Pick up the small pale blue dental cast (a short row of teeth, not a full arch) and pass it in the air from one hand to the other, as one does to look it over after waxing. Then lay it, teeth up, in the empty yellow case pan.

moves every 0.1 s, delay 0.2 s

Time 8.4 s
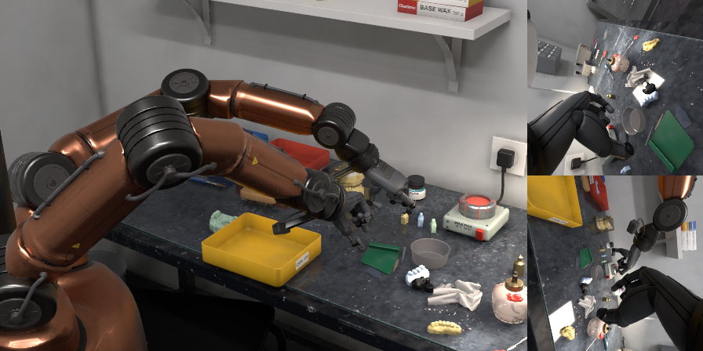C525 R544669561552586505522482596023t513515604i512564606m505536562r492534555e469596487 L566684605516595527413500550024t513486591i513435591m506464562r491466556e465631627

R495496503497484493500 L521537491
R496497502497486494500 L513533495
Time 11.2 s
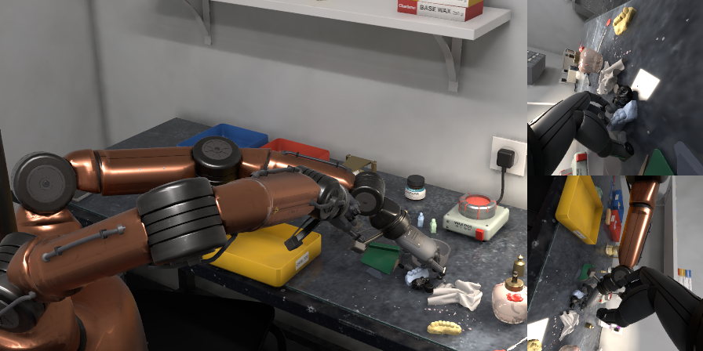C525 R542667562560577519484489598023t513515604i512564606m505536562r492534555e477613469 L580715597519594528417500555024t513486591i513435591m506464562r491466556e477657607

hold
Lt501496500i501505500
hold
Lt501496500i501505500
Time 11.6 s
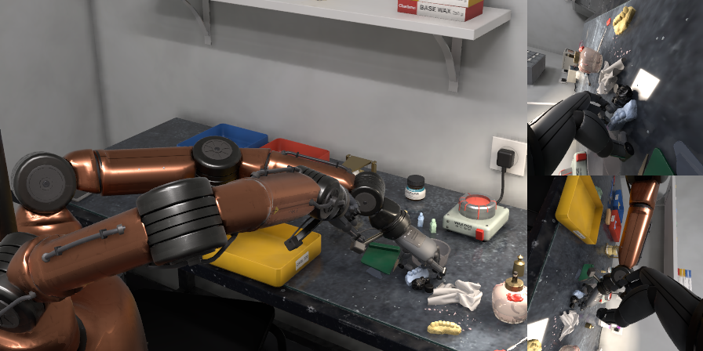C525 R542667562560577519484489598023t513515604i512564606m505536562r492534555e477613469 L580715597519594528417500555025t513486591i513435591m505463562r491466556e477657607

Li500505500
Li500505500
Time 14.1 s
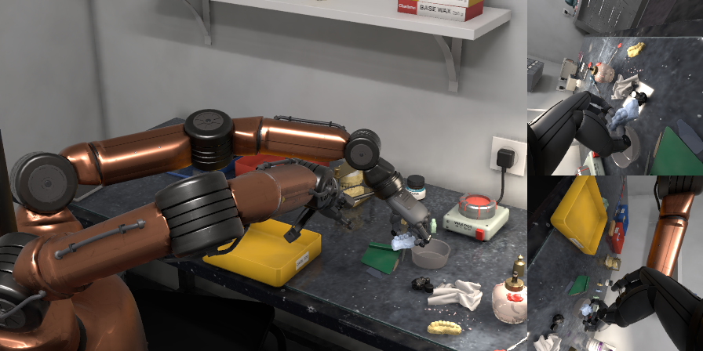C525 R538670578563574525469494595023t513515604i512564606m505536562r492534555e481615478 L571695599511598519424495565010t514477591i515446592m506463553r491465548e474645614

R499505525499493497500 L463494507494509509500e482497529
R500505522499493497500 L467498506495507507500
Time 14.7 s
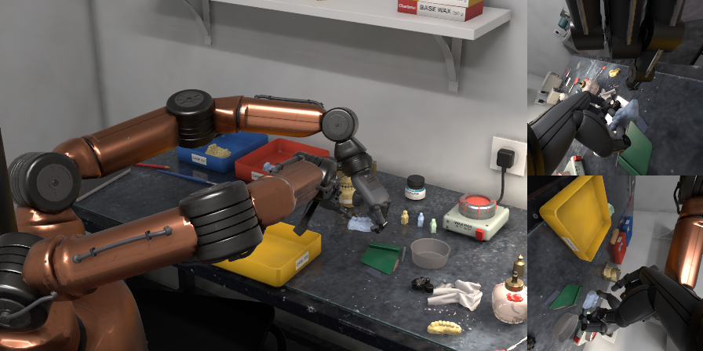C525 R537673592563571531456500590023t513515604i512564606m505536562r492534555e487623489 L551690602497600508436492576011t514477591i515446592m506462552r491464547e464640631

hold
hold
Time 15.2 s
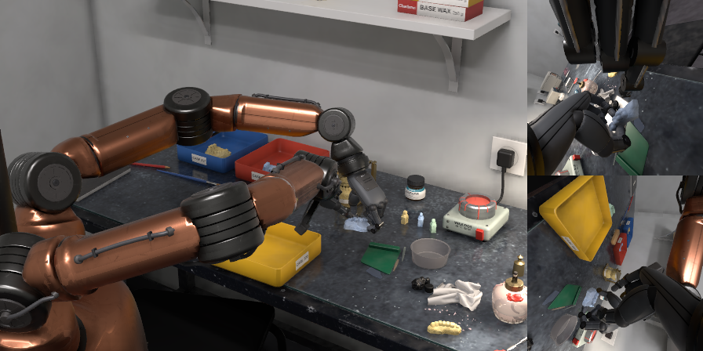C525 R538673593563571531455500589023t513515604i512564606m505536562r492534555e488624490 L550691603497600508436492576011t514477591i515446592m506462552r491464547e463640633

R505520511501499499500
R507519511
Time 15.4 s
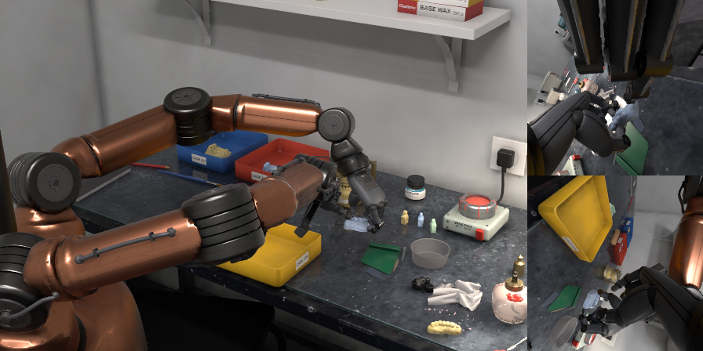C525 R538675594563570532455500589023t513515604i512564606m505536562r492534555e488626491 L550691603497600508436492576011t514477591i515446592m506462552r491464547e463640633

R508516509
R507511506
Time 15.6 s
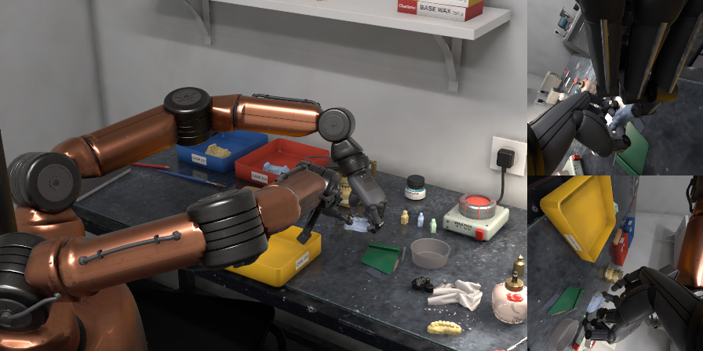C525 R538678596564570533454499589023t513515604i512564606m505536562r492534555e490629493 L550691603497600508436492576011t514477591i515446592m506462552r491464547e463640633

R505506503
R502502501
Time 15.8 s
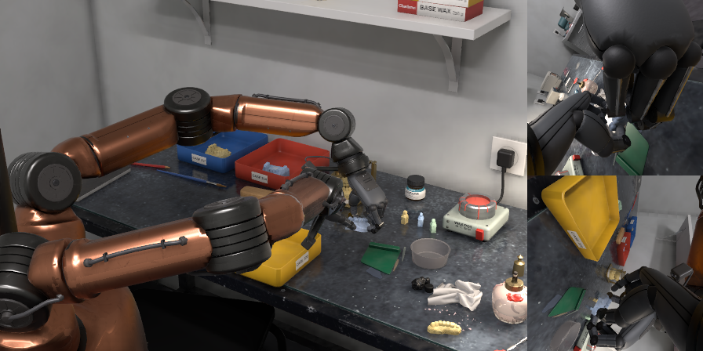C525 R541683599564569534454499589023t513515604i512564606m505536562r492534555e491633496 L550691603497600508436492576011t514477591i515446592m506462552r491464547e463640633

R500500501501500500500
hold
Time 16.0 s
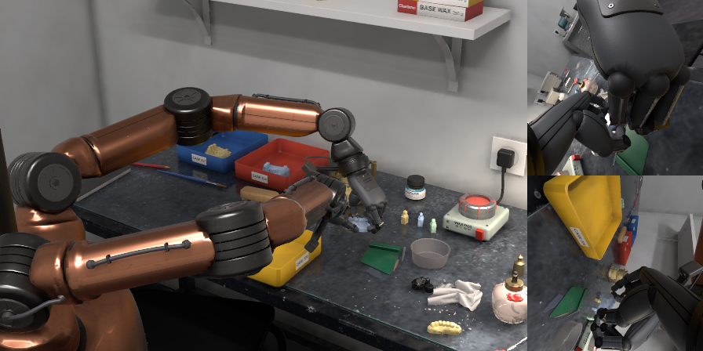C525 R542685599564569533454500589023t513515604i512564606m505536562r492534555e491635497 L550691603497600508436492576011t514477591i515446592m506462552r491464547e463640633

Rt500506500i500493500
hold
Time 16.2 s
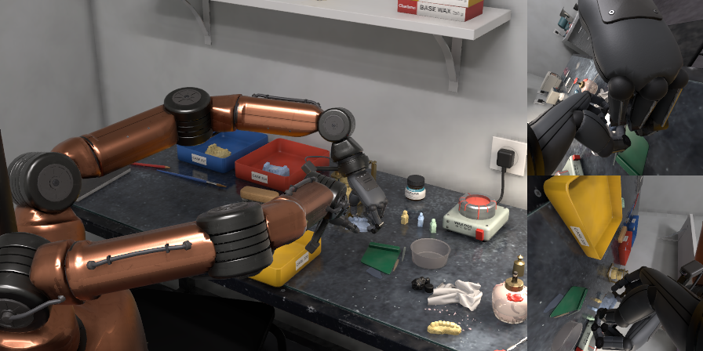C525 R542685600564569534454499589023t513515604i512564606m505536562r492534555e491635497 L550691603497600508436492576011t514477591i515446592m506462552r491464547e463640633

Ri500493500
Rt500504500i501493500
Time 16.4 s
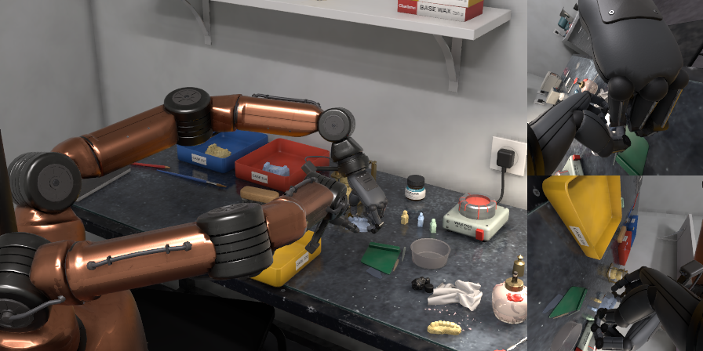C525 R542685600564569534454499589022t513515604i512563606m506536562r492534555e491635497 L550691603497600508436492576011t514477591i515446592m506462552r491464547e463640633

Rt500504500i501493500
Rt500504500i501493500
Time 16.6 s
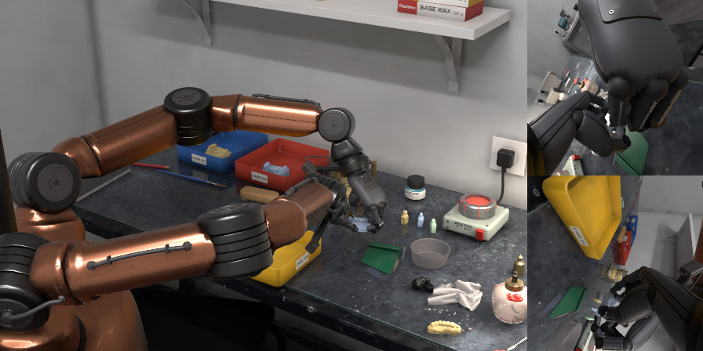C525 R542685600564569534454499589015t513520604i512558606m506536562r492534555e491635497 L550691603497600508436492576011t514477591i515446592m506462552r491464547e463640633

R500500499t500504500i500498499
Rt500500499i500496499
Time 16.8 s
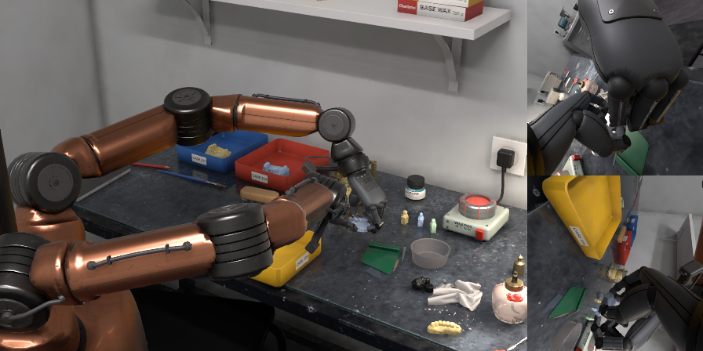C525 R542685600564569534454499589012t513522604i513555606m506536562r492534555e491635497 L550691603497600508436492576010t515477591i515446592m506462552r491464547e463640633

Rt501509498i502487496m500500499r500500499
Rt502518494i504477492m500500497r500500497
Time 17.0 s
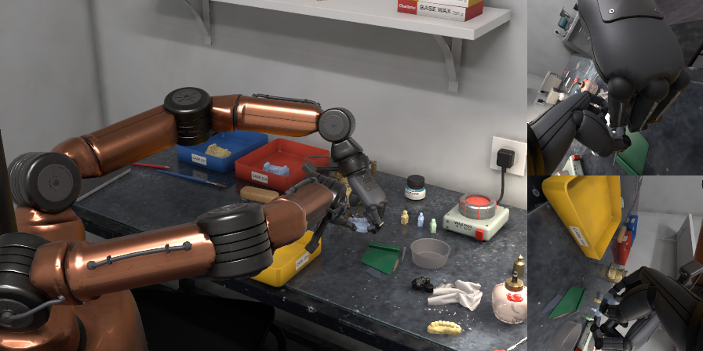C525 R542685600564569534454499589010t513523605i513554606m506537562r492534555e491635497 L550691603497600508436492576010t515477590i515446592m506462552r491464547e463640632

Rt502525491i505473488
Rm500500497
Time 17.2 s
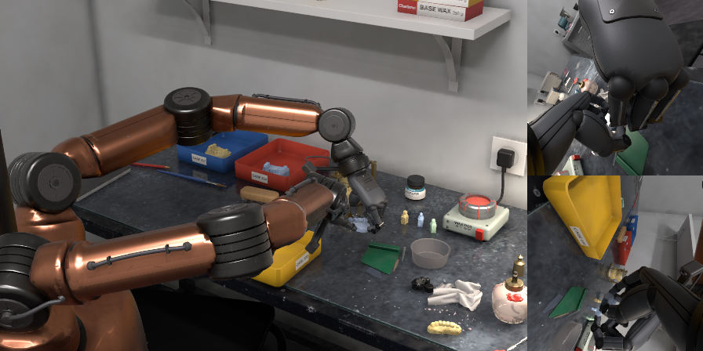C525 R542685600564569534454499589010t513523604i513554606m506537563r492534555e491635496 L550691602497600508436492576010t515477590i514446592m506462552r491464547e463640632

Rt502525490m500500497r500500498
Rr500500498
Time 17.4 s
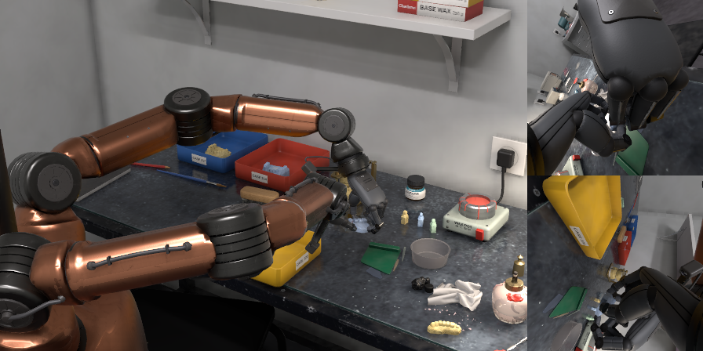C525 R542685600564569534454499589008t513524604i517551606m506537561r492534554e491635496 L550691602497600508436492576010t516477591i514446592m506462552r491464547e463640633

Rt504522492i504478490m500500497r500500498
Rt503514496i503485495r500500498
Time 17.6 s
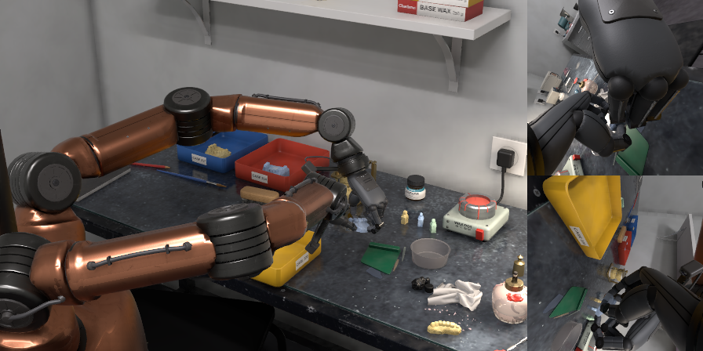C525 R542685600564569534454499589007t512524604i514551606m506537559r492534553e491635496 L550691603497600508436492576010t516477590i514446592m506462552r491464547e463640633

Rt503511497i502488496m500500497r500500498 Lt499490496i503514493
R500499500r500500498
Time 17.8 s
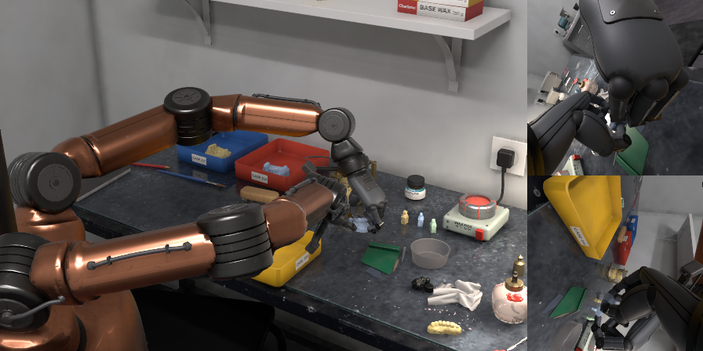C525 R542685600564569534454499589007t512524604i513551606m506537557r492534551e491635496 L550691603497600508436492576010t515477590i514446592m506462552r491464547e463640632

Rm500500498r500501498
Ri502486495m500501498
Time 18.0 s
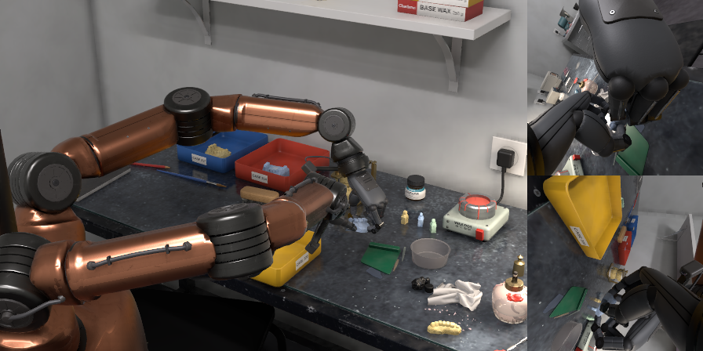C525 R542685600564569534454499589008t513524604i514552606m506537556r492534550e491635496 L550691603497600508436492576010t515477590i515446592m506462552r491464547e463640632

R500499499t501513496i502483494
Rt501516495i503481493r500501499
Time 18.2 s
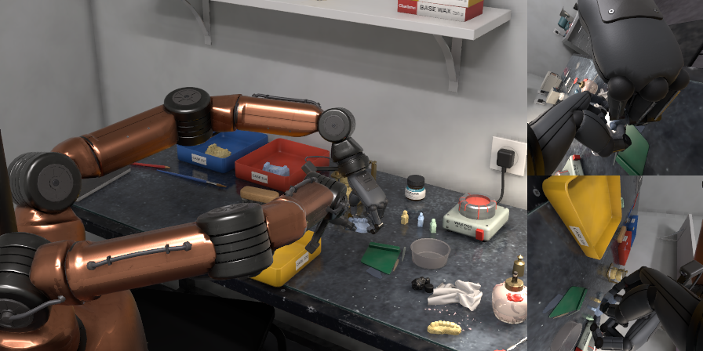C525 R542685600564569534454499589008t513524604i513552606m506537554r492534549e491635497 L550691603497600508436492576010t515477590i516446592m506462552r491464547e463640632

Rt502518494i504479492
Rt503522492i505475489 Lt499495498i500508496
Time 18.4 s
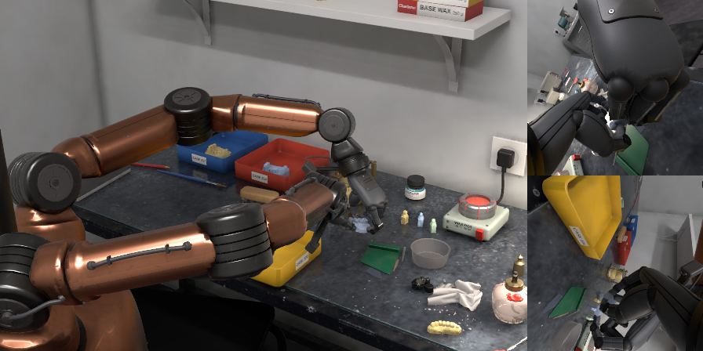C525 R542685600564569534454499589008t513524604i513552606m506538553r492535548e491635497 L550691602497600508436492576010t515477590i516446592m506462552r491464547e463640632

Rt503524491i505473488 Lt500501500i500501500
Lt500502500i500498500
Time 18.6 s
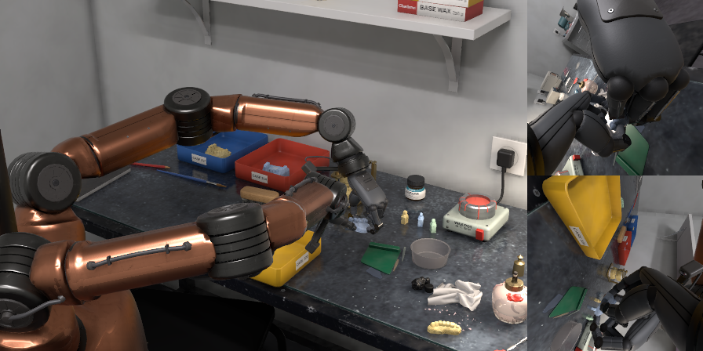C525 R542685600564569534454499589008t513524604i513552606m506538553r492536547e491635496 L550691602497600508436492576010t515477590i516446592m506462552r491464547e463640632

Rt502521492i504477490 Lt500505501i501496500
Rt502514496i503485495 Lt498510500i499489499m500501502r500501502
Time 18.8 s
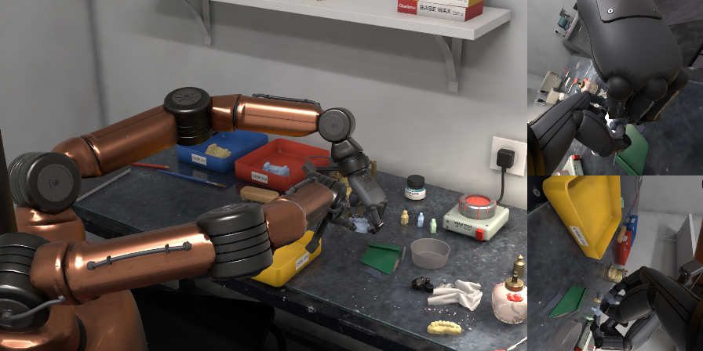C525 R542685600564569534454499589008t513524604i513551606m506538553r492536547e491635496 L550691602497600508436492576011t515477590i515445593m506462552r491464547e463640632

Rt501512497i501488496 Lt498510500i498488498m500501505r500502505
Lt499506500i498492499r500502506
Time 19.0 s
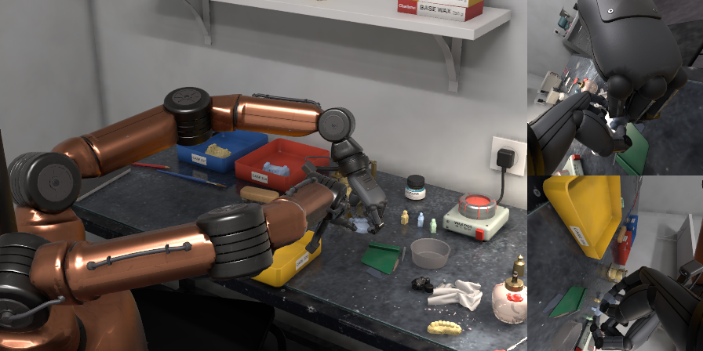C525 R542685599564569534454499589008t513524604i514551606m506538553r492536547e491635496 L550691603497600508436492576014t515479590i516443593m506462552r491464547e463640633

Rt502512497 Lt499501500i498498499m500500505r500501505
L500497501m500500505r500500504
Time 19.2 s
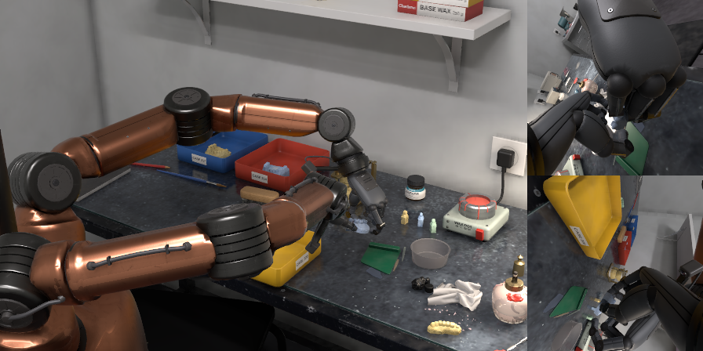C525 R542685599564569534454499589009t513523604i515551606m506538553r492536547e491635496 L550691603497600508436492576024t514486591i515436592m506463554r491465549e463640633

L502492502i500502500m500500505
R497499501 L505483504i500501500
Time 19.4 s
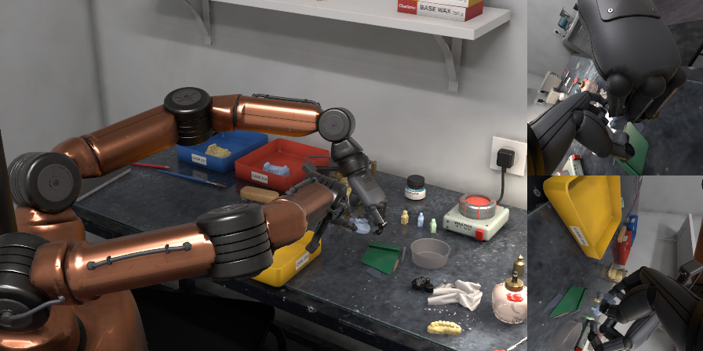C525 R542685599564569534454499589009t513523605i513551606m506538553r492536547e491635496 L550691603497600508436492576027t514488591i514433591m506463557r491466553e463640633

R494500503 L508474508
R487500506 L510468512
